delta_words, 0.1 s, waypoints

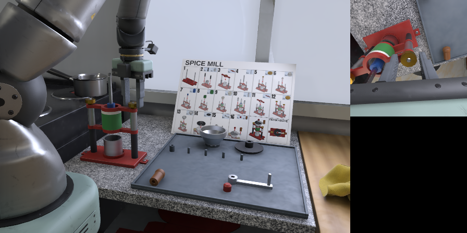R -118 227 850, 0 100 0, 85 0 -53, 38. Camera 414, 0 30 95, 100 -1 0

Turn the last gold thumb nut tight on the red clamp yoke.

R left 1 down 1 ccw 1
